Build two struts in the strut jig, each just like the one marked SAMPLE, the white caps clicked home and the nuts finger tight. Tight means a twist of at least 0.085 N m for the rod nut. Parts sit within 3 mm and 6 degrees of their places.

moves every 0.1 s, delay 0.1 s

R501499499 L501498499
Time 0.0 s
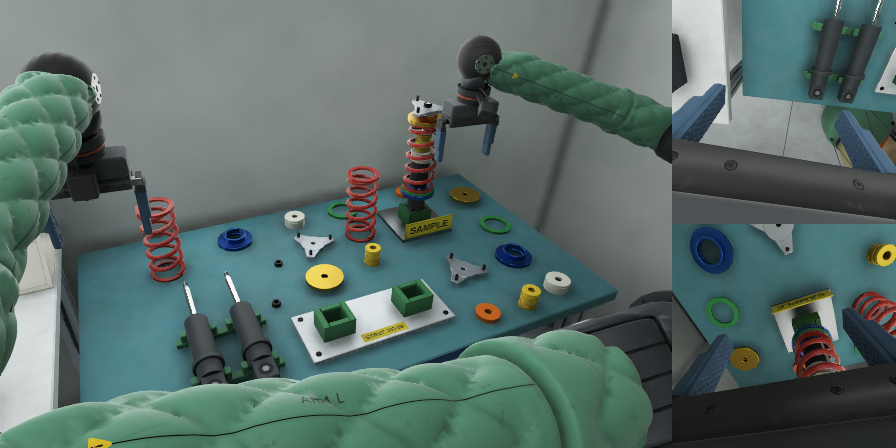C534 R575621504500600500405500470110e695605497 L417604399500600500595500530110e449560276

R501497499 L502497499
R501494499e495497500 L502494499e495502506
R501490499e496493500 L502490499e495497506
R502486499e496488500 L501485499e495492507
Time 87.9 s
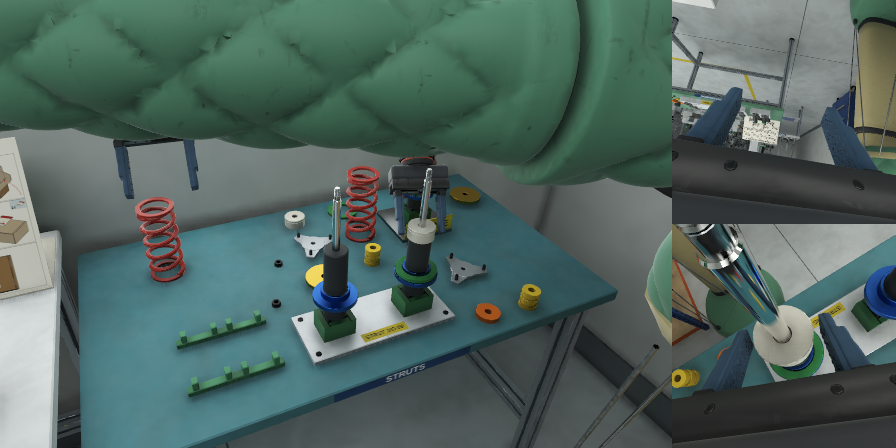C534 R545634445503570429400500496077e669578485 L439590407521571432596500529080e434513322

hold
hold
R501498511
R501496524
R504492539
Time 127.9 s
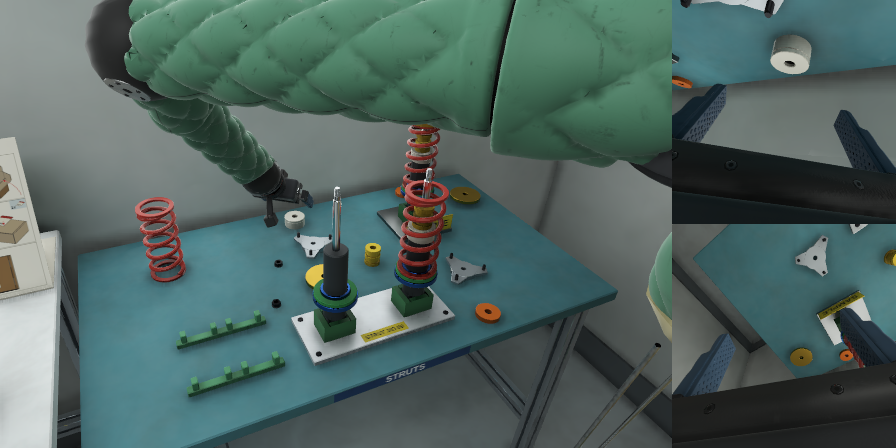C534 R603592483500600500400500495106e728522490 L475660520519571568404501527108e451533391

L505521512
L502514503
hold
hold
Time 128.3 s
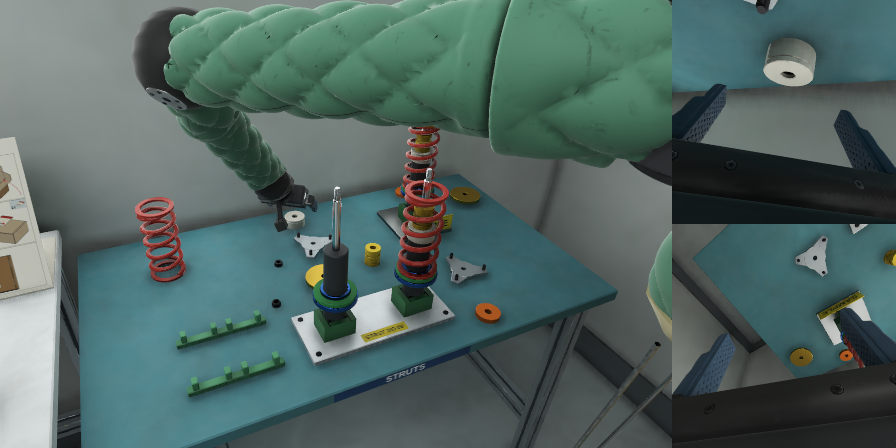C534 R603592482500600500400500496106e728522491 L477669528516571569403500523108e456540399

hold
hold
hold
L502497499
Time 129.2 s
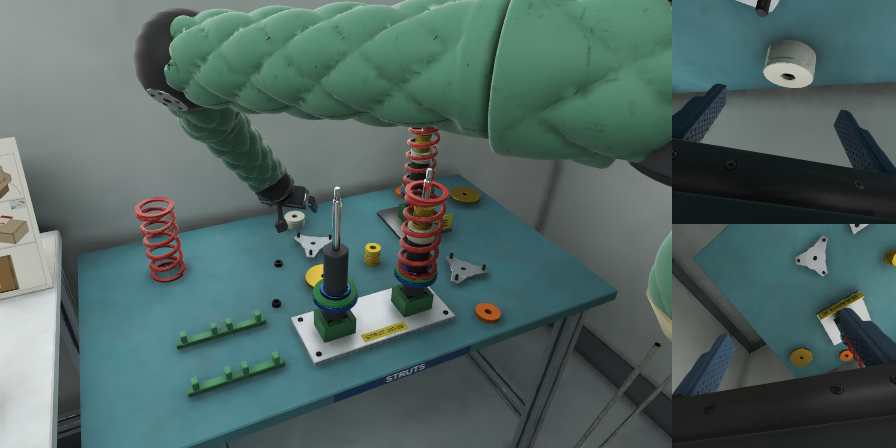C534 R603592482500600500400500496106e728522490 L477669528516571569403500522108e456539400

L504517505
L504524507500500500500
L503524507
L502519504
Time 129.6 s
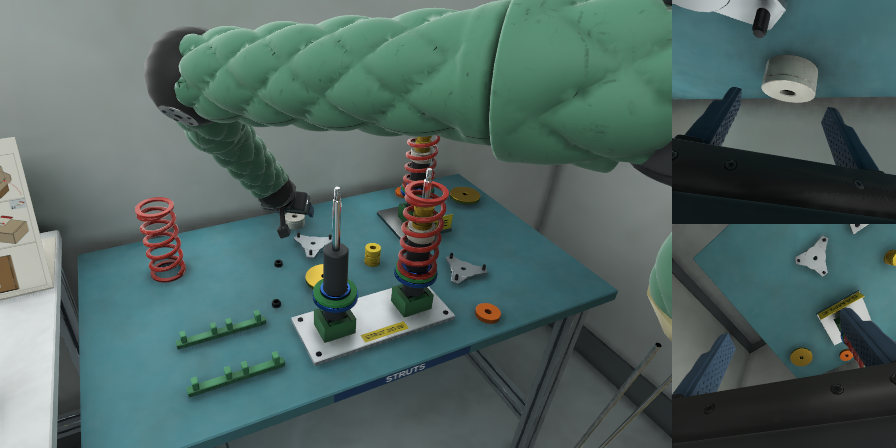C534 R603592482500600500400500496106e728522490 L478676530516571569402500522078e459547401

L502510502
hold
hold
hold
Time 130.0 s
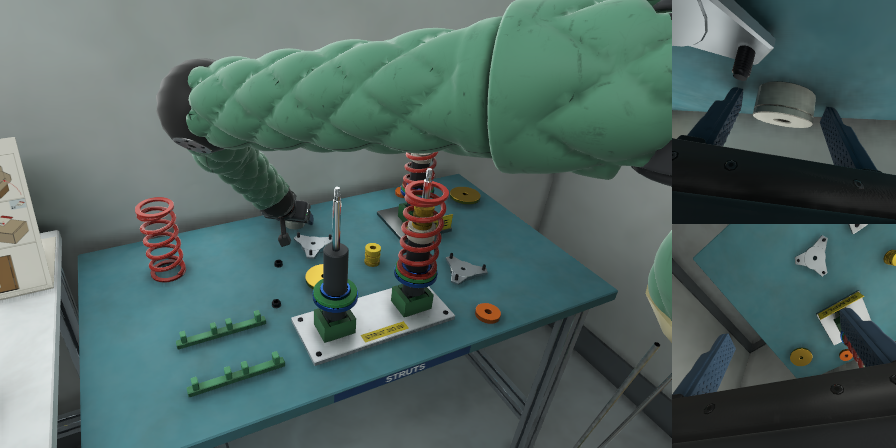C534 R603592482500600500400500496106e728522491 L478682531516571569402500522078e460554401

hold
L501498499500500500460
L501498499500500500460
L501498499500500500460
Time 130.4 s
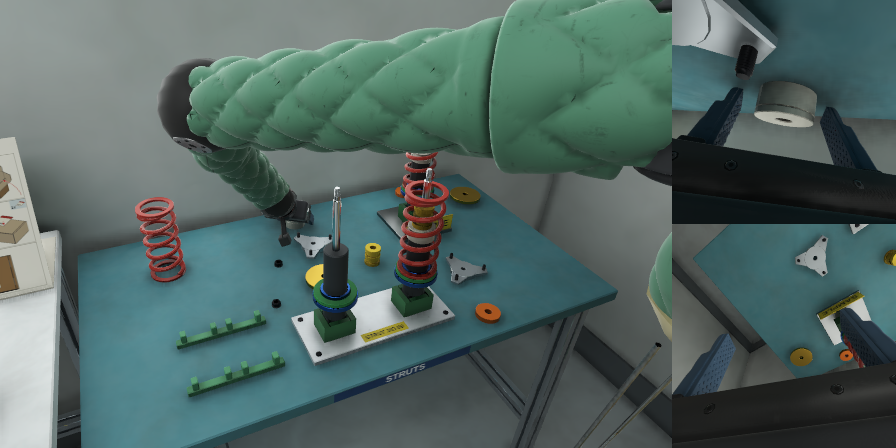C534 R603592482500600500400500496106e728522491 L478682531516571569402500522078e460554401

hold
L502497499500500501460
L502497500500500501490
L502497500500500500490
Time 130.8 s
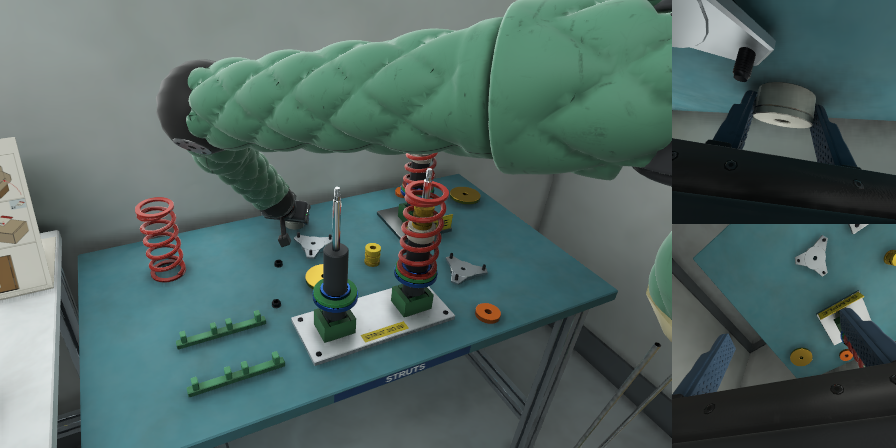C534 R603592482500600500400500496106e728522490 L478682531516571569402500522053e460554401

L502497500500500500490
hold
hold
hold
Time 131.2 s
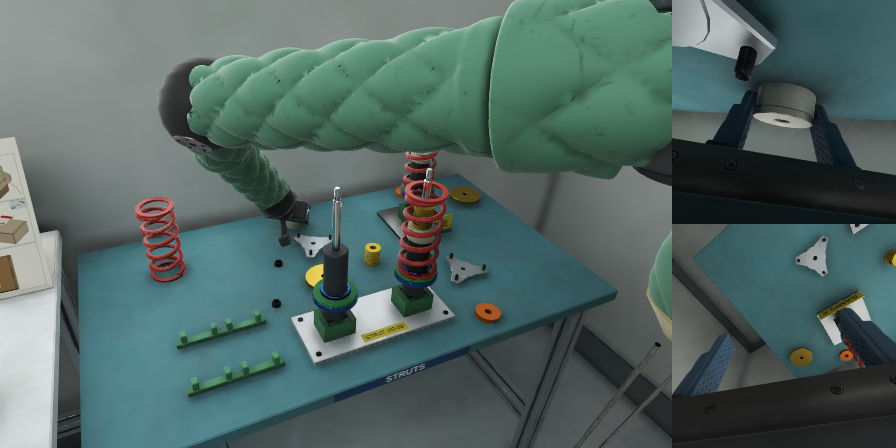C534 R603592482500600500400500496106e728522491 L478682531516571569402500522053e461554401

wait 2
L502485498
L503471496500501500500
L504457488500503500500
L508451477500506500500
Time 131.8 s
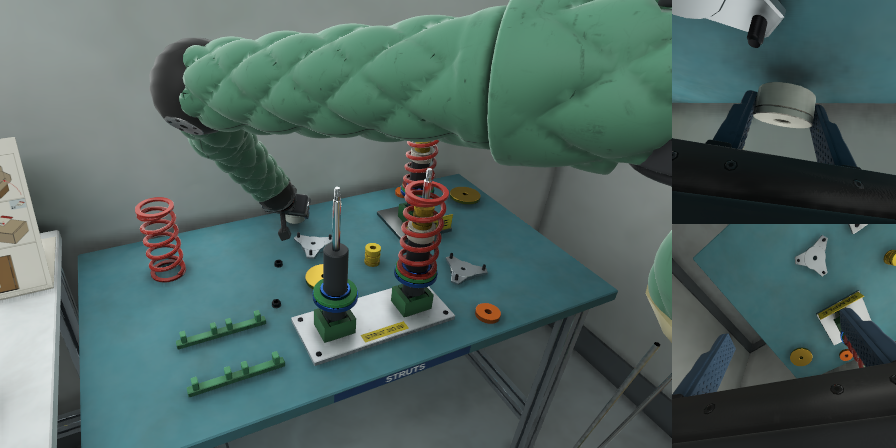C534 R603592482500600500400500496106e728522491 L479675530516571569403500523053e459548401

L510450468500508500500
L512453463500510500500
L513455461500510500500
L513454460500510500500
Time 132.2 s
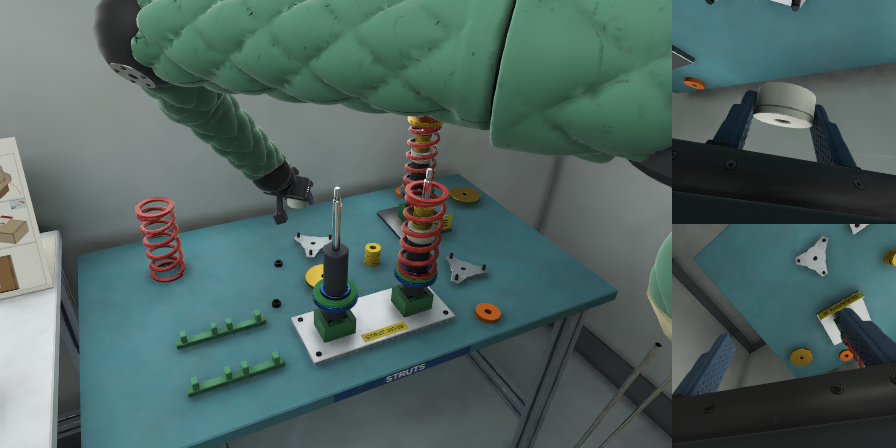C534 R603592482500600500400500496106e728522490 L482656516524570567406500533053e451530392

L513454462499510500500
L513454460499511500500
L514454460500511500500
L513455460500510499500e484497451
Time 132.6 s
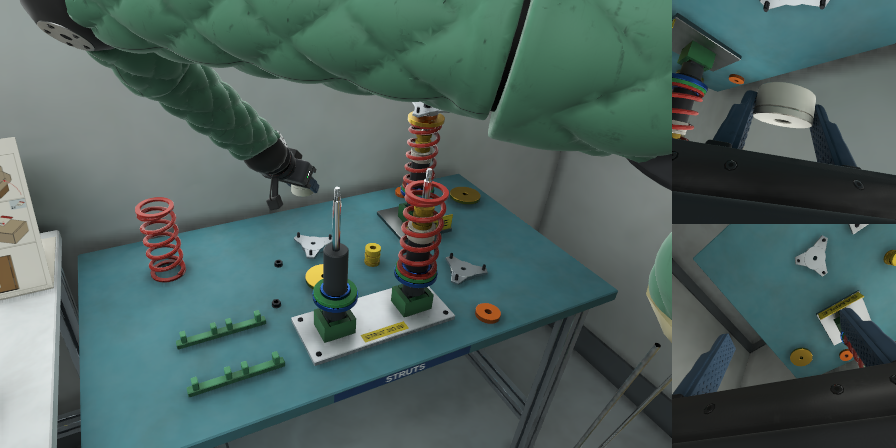C534 R603592482500600500400500496106e728522490 L487635498534571562412500548053e441513370

L513455461500510499500e484506445
L512455460500510500500e485517441
L512455460499510500500e488525441
L511455459499510500500e491527442
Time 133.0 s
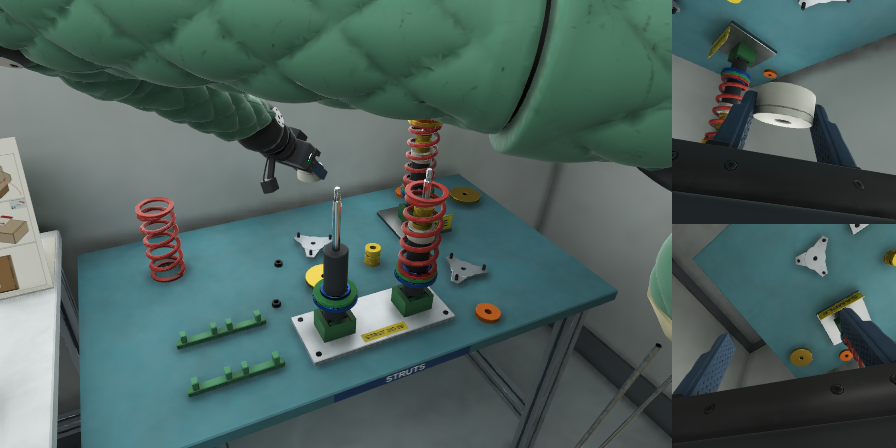C534 R603592482500600500400500496106e728522490 L491620484541570558418500558053e436513352

L512456457500511500500
L512457456500511500500
L514461455500510500500
L514464453500510500500
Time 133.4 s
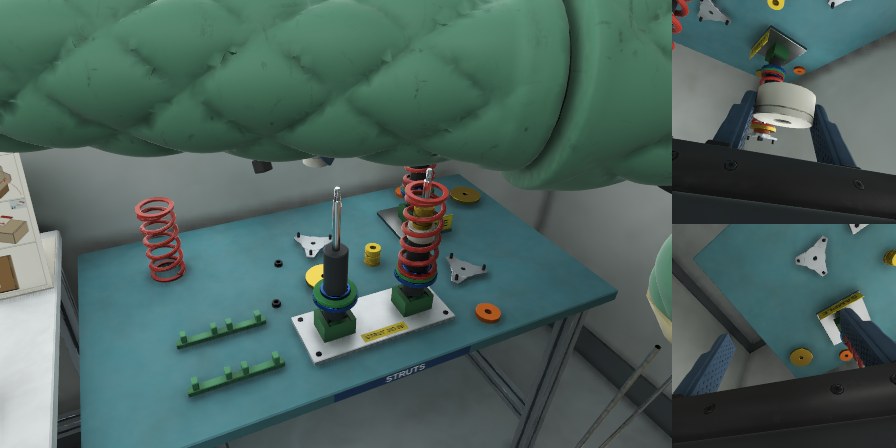C534 R603592482500600500400500496106e728522490 L496601465549571551429500570053e434520322

L514468449499511500500
L514472447499511499500
L515480444500511499500
L515491445500511500500
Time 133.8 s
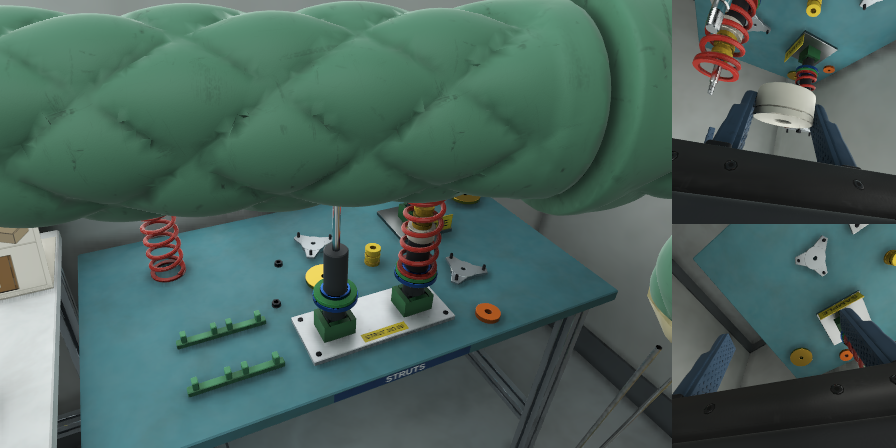C534 R603592482500600500400500496106e728522490 L501590446556571544438500579053e435523305

L512511458500508500500
L508527474499505500500
L504528488
L502518496
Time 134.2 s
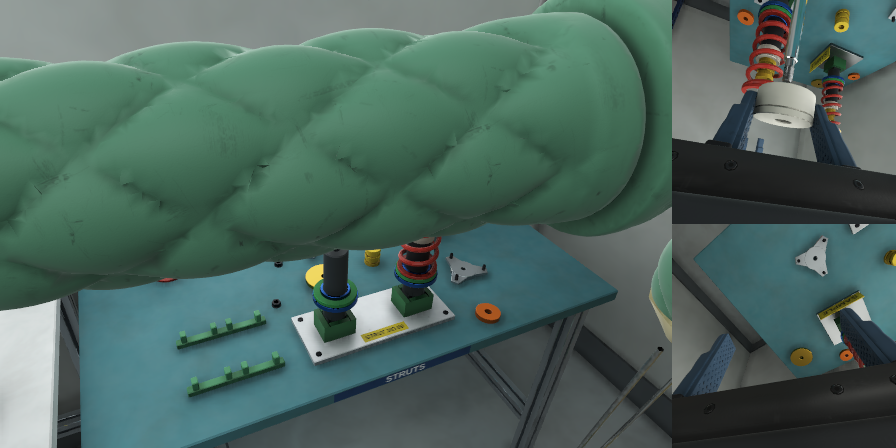C534 R603592482500600500400500496106e728522490 L505596431560571538446500584053e438527292

L501507498
L501501498
hold
hold
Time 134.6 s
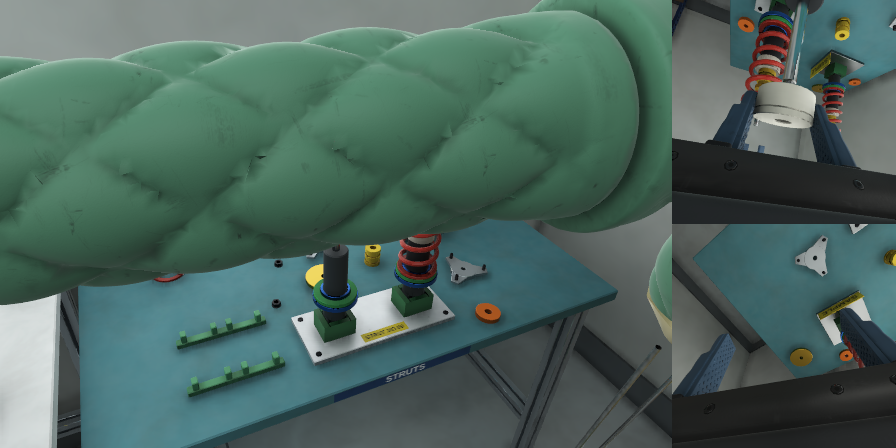C534 R603592482500600500400500495106e728522490 L504600430560571538446500584053e438527292

hold
L501500500
L501503500
L501504499501500500500
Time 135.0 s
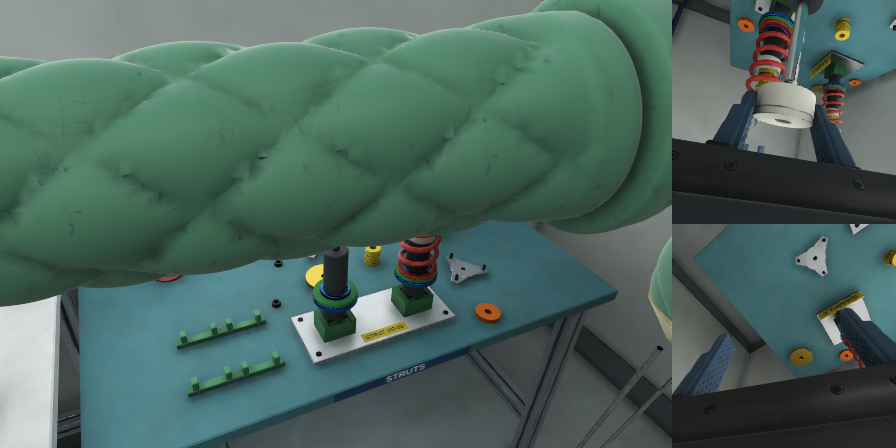C534 R603592482500600500400500496106e728522490 L504600430560571538446501584053e438527292

L501503499
L502503499
L502503499
L501504499
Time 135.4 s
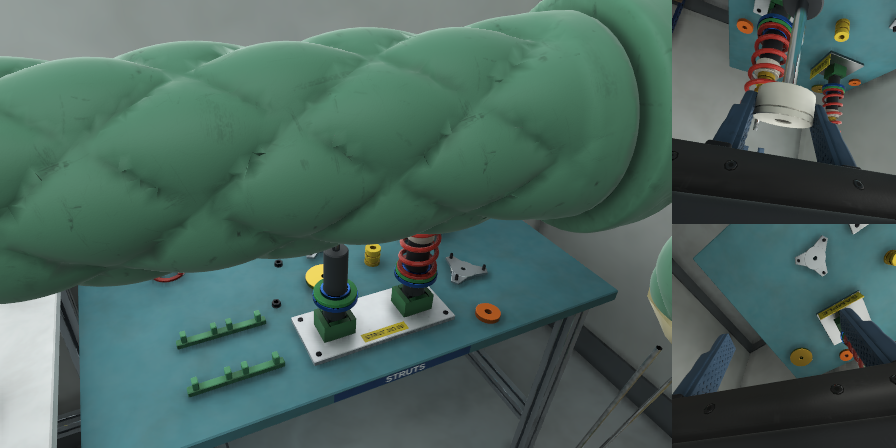C534 R603592482500600500400500496106e728522490 L505603430560570538446500584053e438527293

L501504499
L501504500
L502503500
L502504499
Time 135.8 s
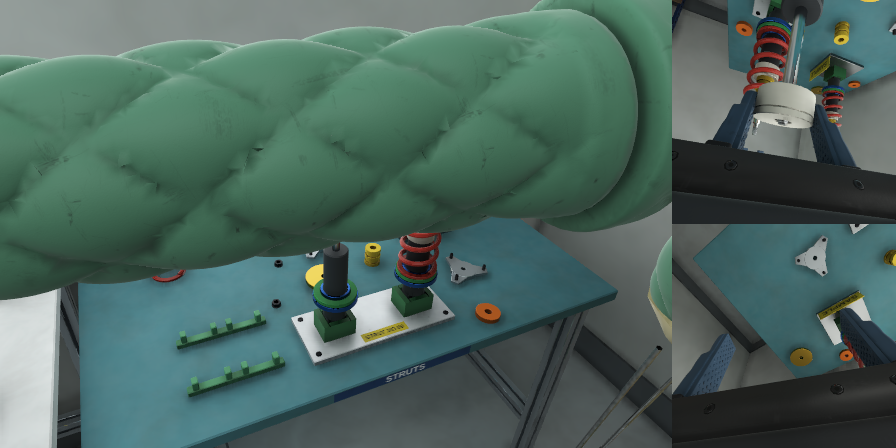C534 R603592482500600500400500496106e728522490 L504605431560570538446500584053e438527293

L502504498
L501503499
L501503499
L501503499
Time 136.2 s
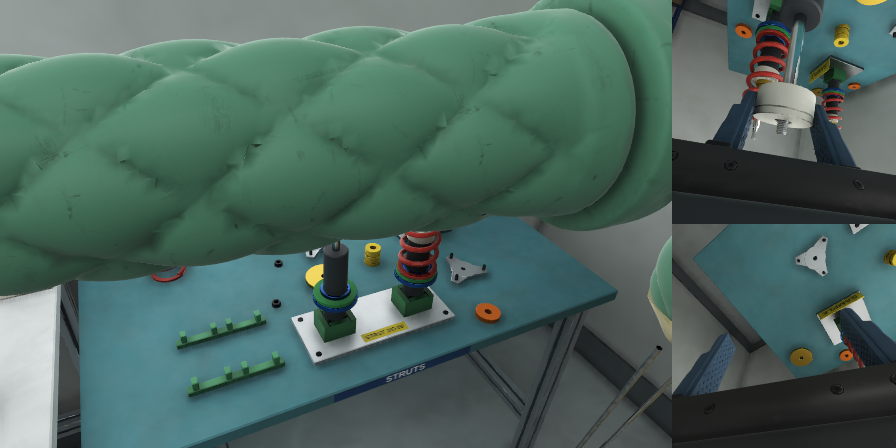C534 R603592482500600500400500496106e728522490 L504607430560571538446500584053e437527294

L501503499
L502501500
L502500499
hold
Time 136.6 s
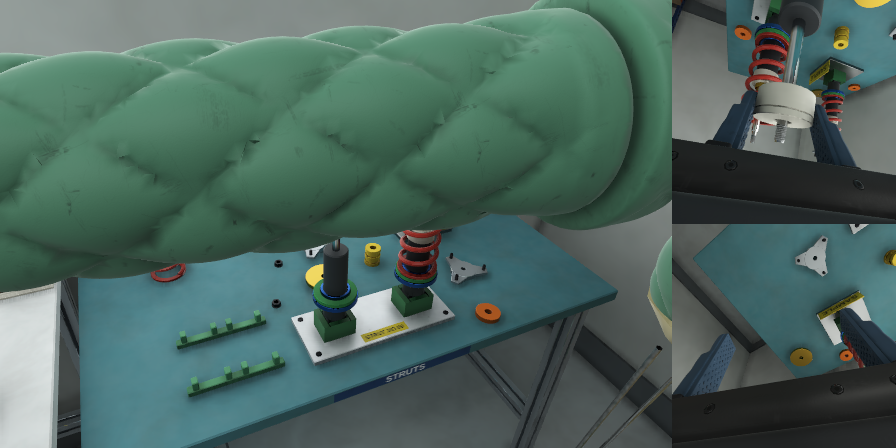C534 R603592482500600500400500496106e728522490 L505609431560571538446500584053e437527295

hold
hold
hold
L501509500
L501522500
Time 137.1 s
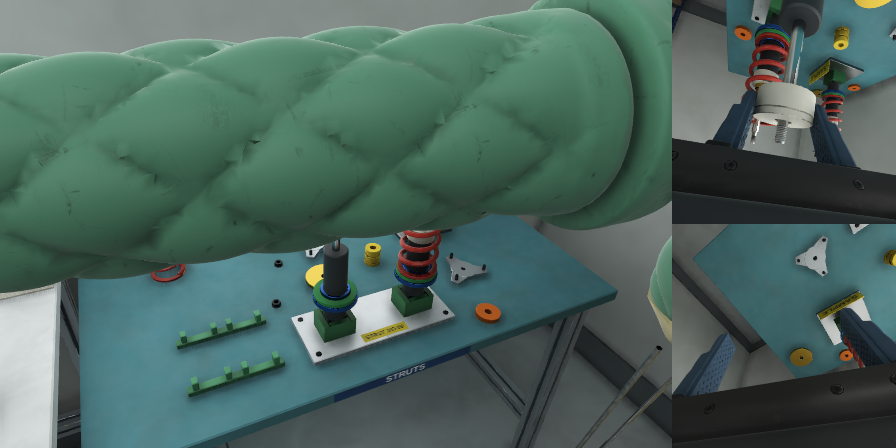C534 R603592482500600500400500496106e728522490 L504609430560571538446500584053e437527295

L502534499
L501538499
L501534499
L501526499
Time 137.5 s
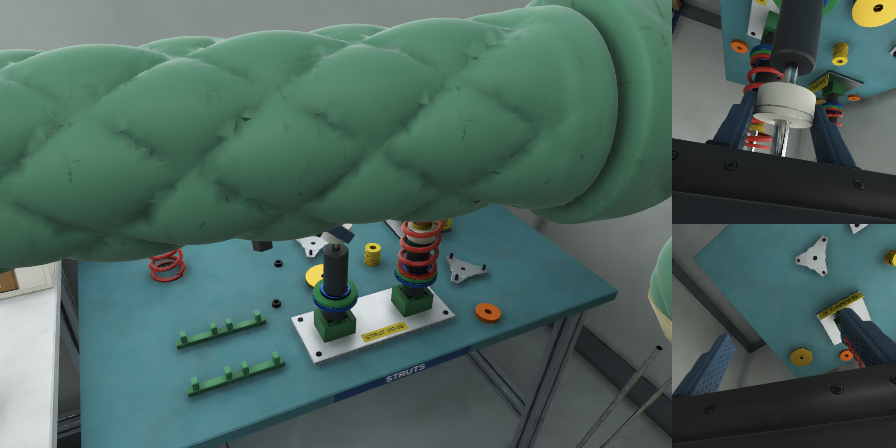C534 R603592482500600500400500496106e728522490 L504624430560570538447500585053e436528301

L502518499
L502514499
L501510499
L501508499
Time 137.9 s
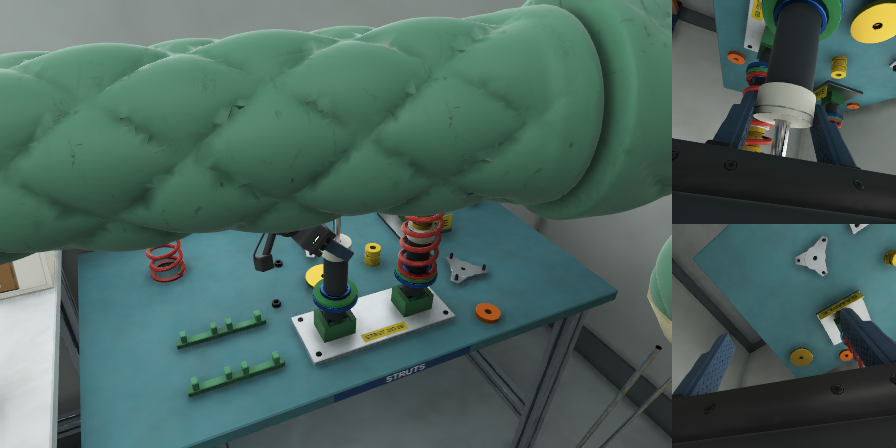C534 R603592482500600500400500496106e728522490 L505632430560571538446500584053e435529305

L501506499
L502504499
L501503499
hold
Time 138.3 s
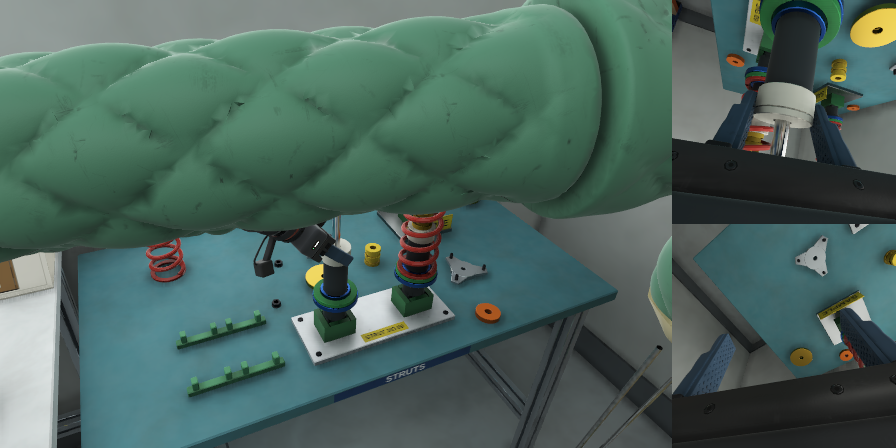C534 R603592482500600500400500496106e728522490 L504634430560570538446500584053e435530307

hold
L502502499
L501498500500500500500
hold
hold
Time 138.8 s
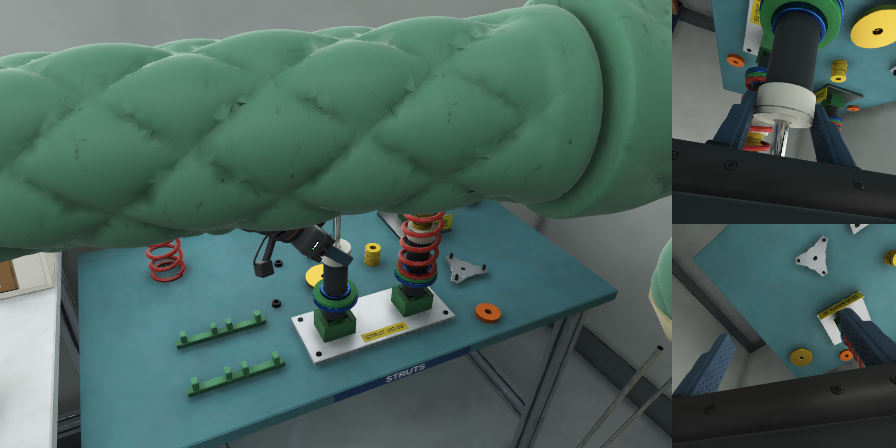C534 R603592482500600500400500496106e728522490 L504634430560570538446501584053e435530307

hold
hold
L502498499500500500500
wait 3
L501498500500500500525
hold
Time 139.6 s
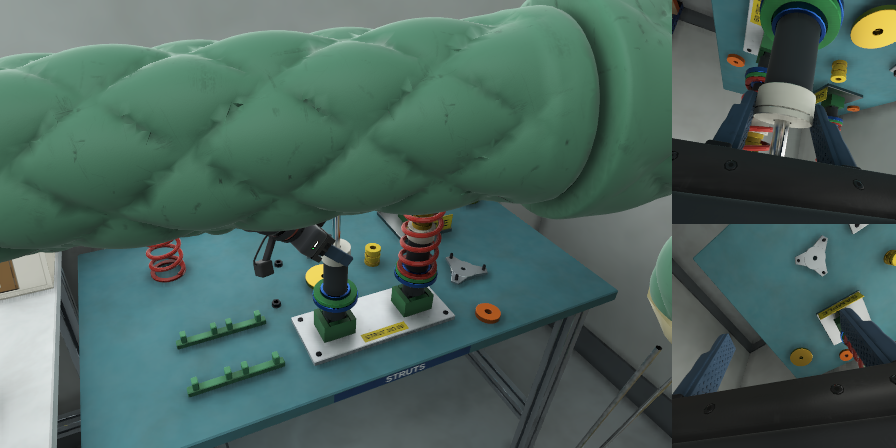C534 R603592482500600500400500496106e728522490 L504634430560570538446500584053e435530307

hold
hold
hold
hold
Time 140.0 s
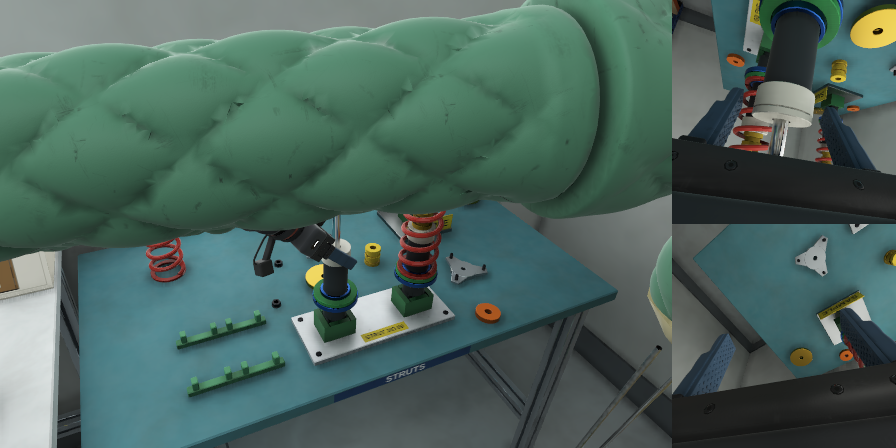C534 R603592482500600500400500496106e728522490 L504634431560570538446501584078e435530307

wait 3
L493496493500500501500
L482494486
L469488481
L462482482500501500500
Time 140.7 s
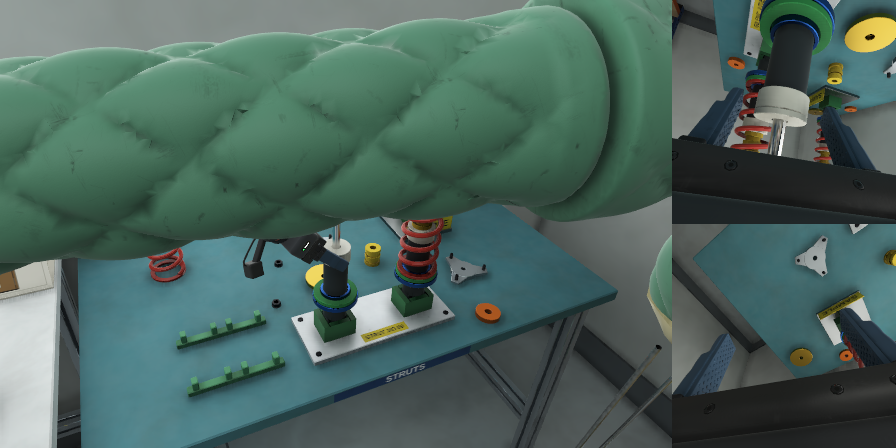C534 R603592482500600500400500495106e728522490 L499633427560571538446500584078e436530303

L466478504500502500500
L478479529500504500500
L493488548500505500500
L505497553500505500500e490501567
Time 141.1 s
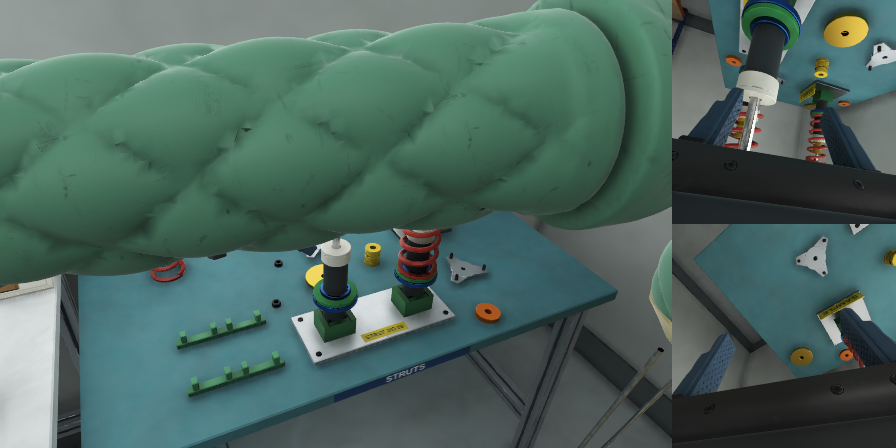C534 R603592482500600500400500496106e729522490 L487625432561570536450500586078e436528299

L515507552500506500500
L521512548500505501500
L527518542500505501500
L529520538501504501500
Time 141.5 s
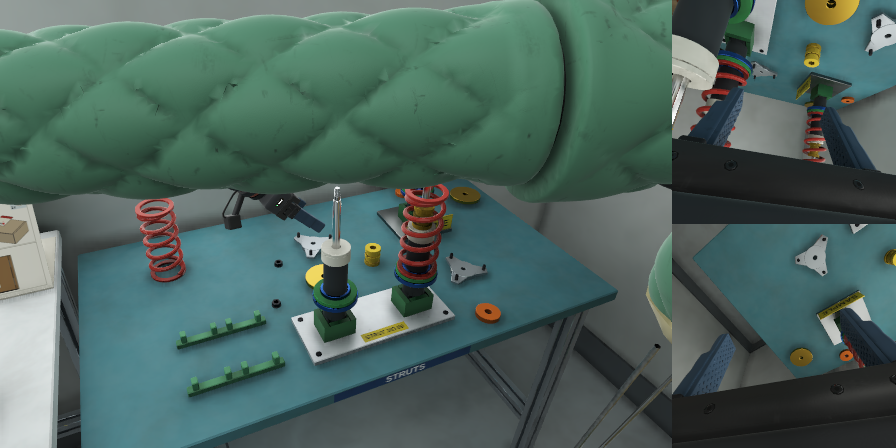C534 R603592483500600500400500495106e728522490 L493629454564571530457501590078e434529324

L531524535501504500500e506513564
L533527535501504500500
L533528534500504501500
L534528533500504501500
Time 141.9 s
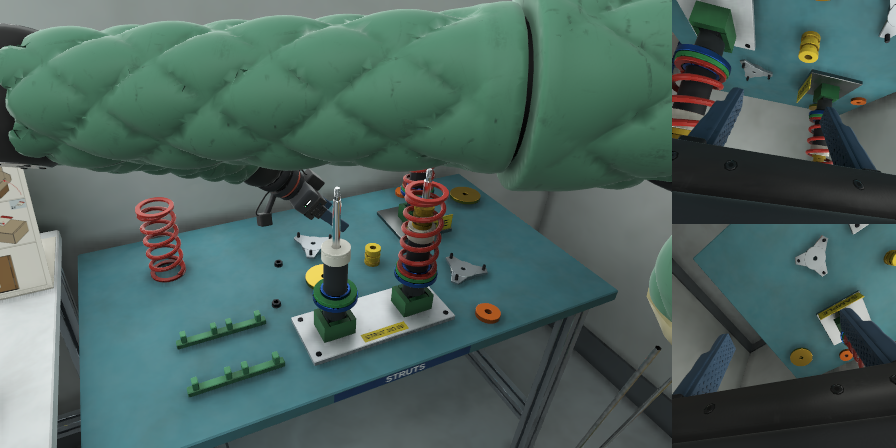C534 R603592482500600500400500495106e728522490 L506640469566570526463500593078e436534348

L534527533500504500500
L532527531500504500500e520524555
L528529525501503501500e520523548
L523529519501502501500e519525539
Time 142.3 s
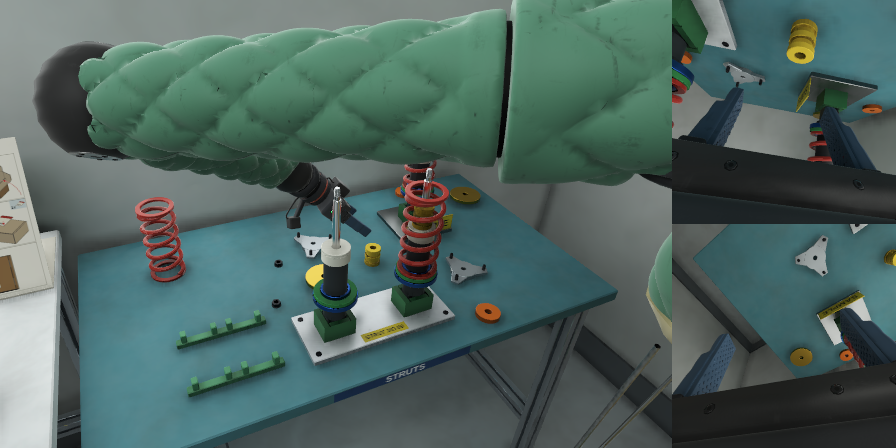C534 R603592482500600500400500496106e728522490 L519653483568570522469501595078e442542370

L515527510e515525526
L510522505e512522518
L505512501e508514511
L502503499500500500500
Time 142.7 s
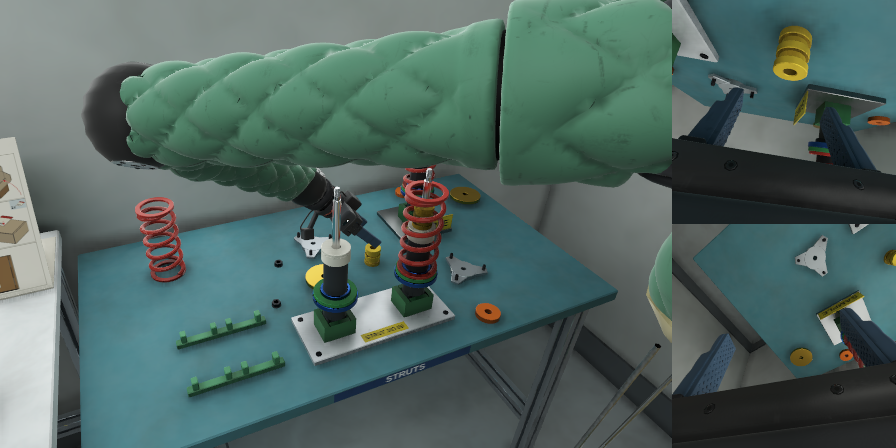C534 R603592482500600500400500496106e728522491 L525664487568571521470500595078e447550379

hold
hold
hold
hold
hold
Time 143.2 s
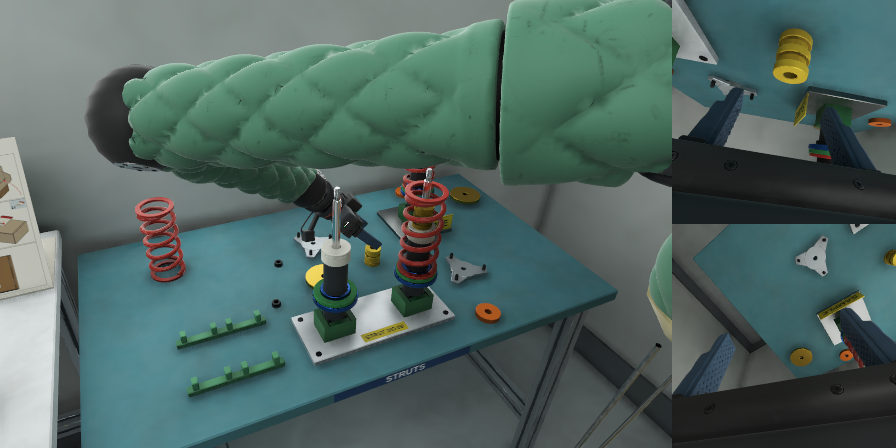C534 R603592482500600500400500496106e728522490 L525664487568571521470500595078e448551380

L500499499
hold
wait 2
L504510501500500500484
L507522502
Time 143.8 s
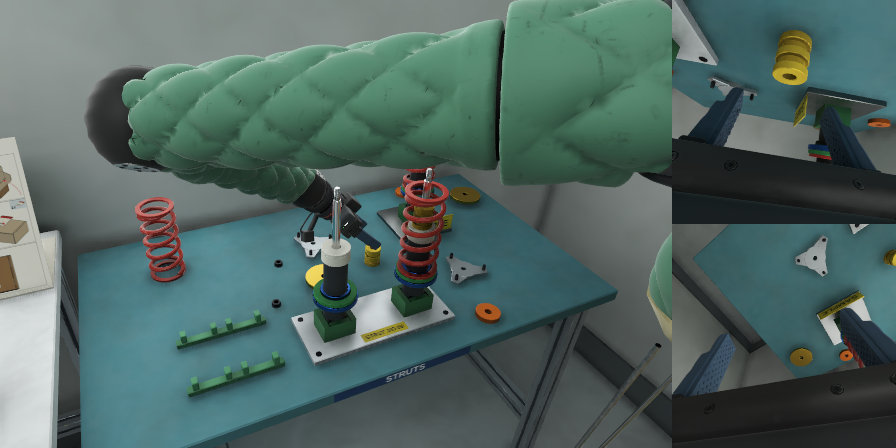C534 R603592482500600500400500496106e728522491 L525664487568571521470500595078e448551380

L509530502
L508530503e515525517
L507523501
L505512500
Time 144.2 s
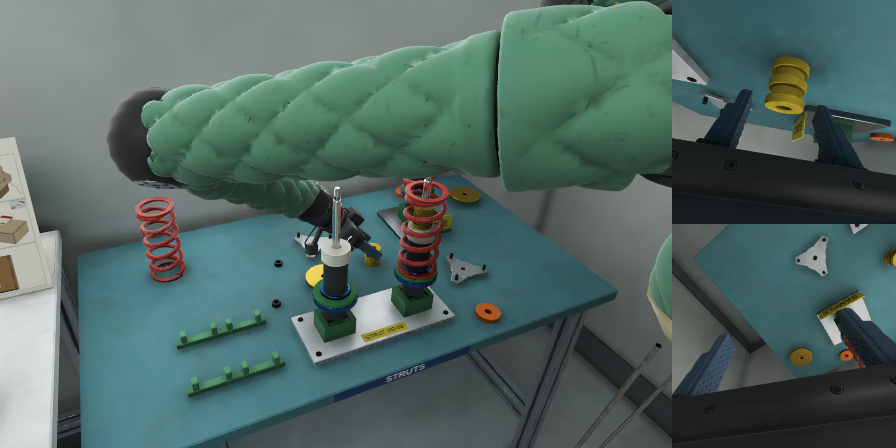C534 R603592482500600500400500496106e728522491 L527676488568570521470501596062e451559384

L502503500
hold
hold
hold
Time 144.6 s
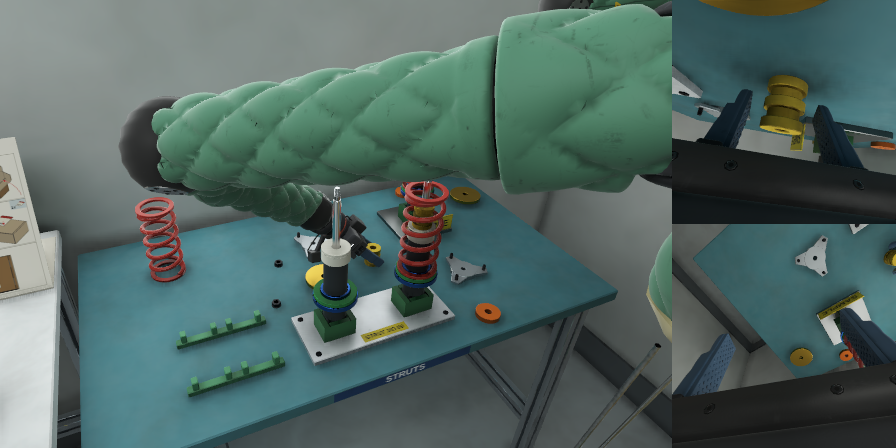C534 R603592482500600500400500496106e728522491 L529680488568570521470500595062e453561385

L501498499500500500460
L501498499500500500460
L501498499500500501460
L501498499500500501460
L501498500500500500490
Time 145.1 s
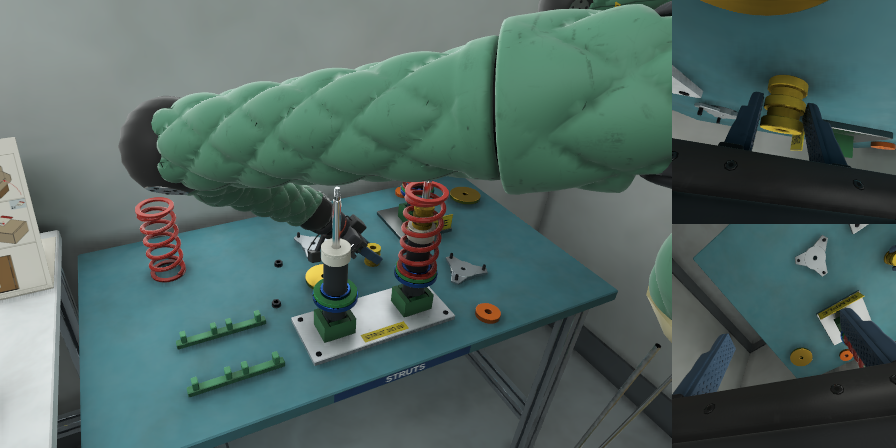C534 R603592482500600500400500496106e728522491 L529680488568571521470500595037e453561385

L501498500500500500490
L501498500500500500490
L501498499
hold
hold
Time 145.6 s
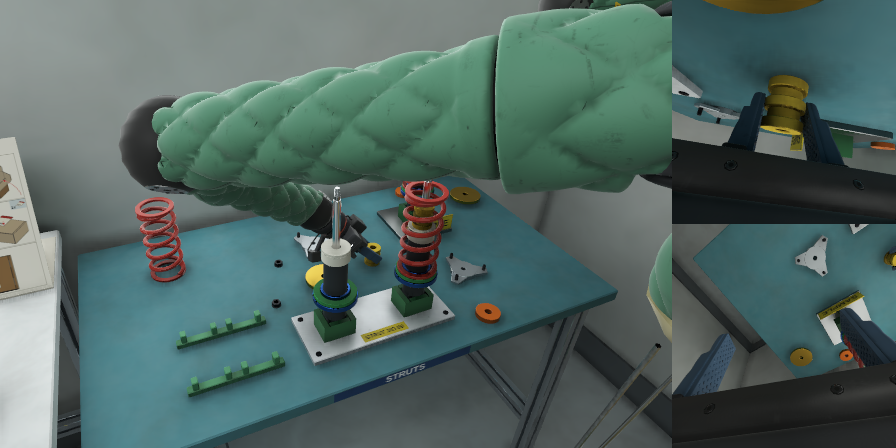C534 R603592482500600500400500496106e728522491 L528680488568571521470500595037e453561385

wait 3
L501487499
L500474497
L497459492
L495451485e487471488
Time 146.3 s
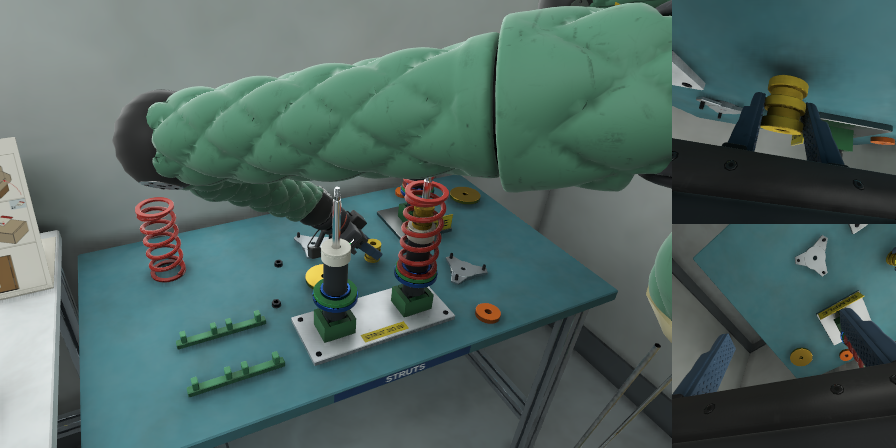C534 R603592482500600500400500496106e728522491 L528675488568571521470500595037e451558384

L494447480e485468482
L492448476e485470477
L491451474e486474473
L491450474e487475471
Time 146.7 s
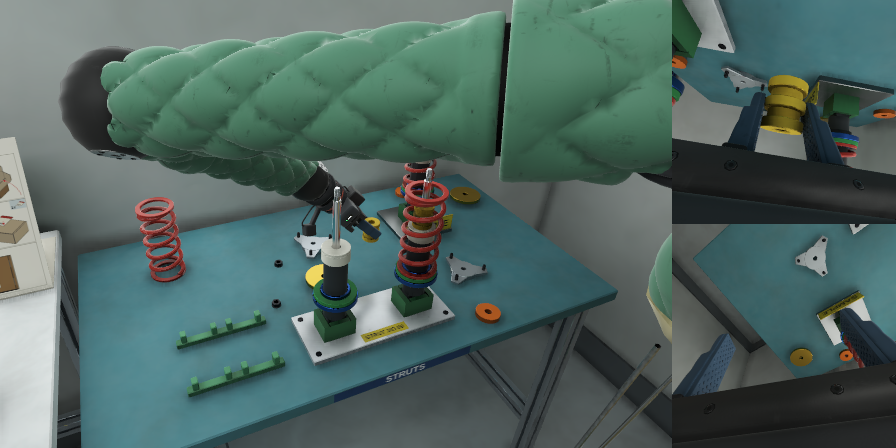C534 R603592482500600500400500496106e728522490 L525655481567571521470500595037e444543374

L491450473e488476469
L491449473e490478469
L491450474e491478468
L492451474e493481469
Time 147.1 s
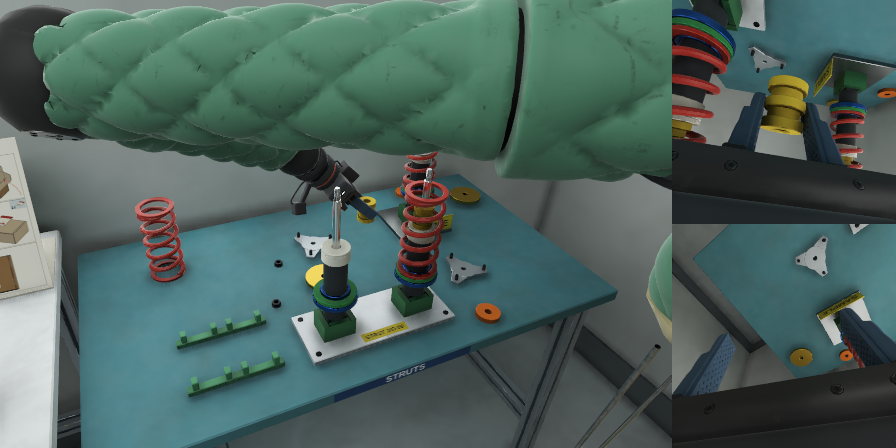C534 R603592482500600500400500496106e728522490 L521634470567571521470500595037e438531358

L491450473
L491449473
L491451473
L490451472
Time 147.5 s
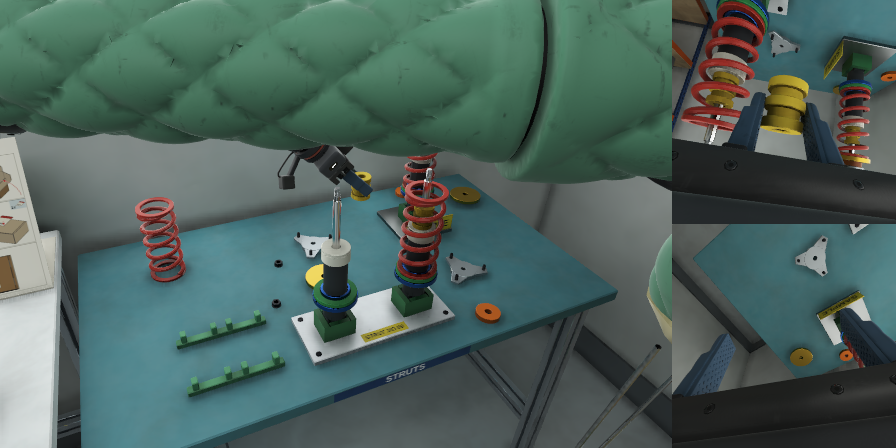C534 R603592482500600500400500496106e728522490 L517614459567571521470500595037e434523340

L489453469e500493461
L489456467e501495461
L487459463
L486468460
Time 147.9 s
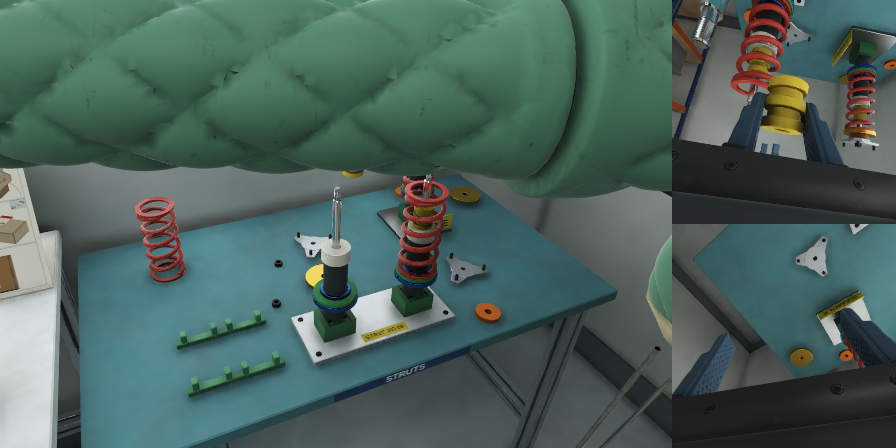C534 R603592482500600500400500496106e728522490 L511595447567571521470500595037e434521320

L487487462
L489504468
L494513482
L498512494
